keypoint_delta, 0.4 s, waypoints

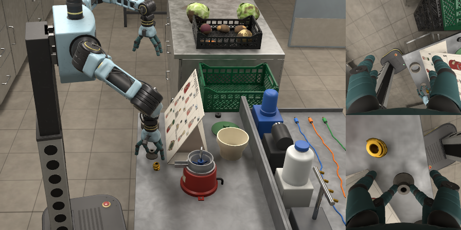R -70 1260 1603, 0 100 0, -96 0 26, 108, tips 18 -62 131, 19 62 131, -19 20 134, -19 -19 134. L -105 972 2078, 0 100 0, 93 0 -36, 112, tips 19 66 131, 19 -66 131, -19 -66 131, -19 66 131. Base. Camera 1292, 1 55 84, 100 -2 0

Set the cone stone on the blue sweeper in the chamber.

R507466493505500500496500502t500500500i500501500m500485496r500514496 L500500500500500500500500500 B500500500
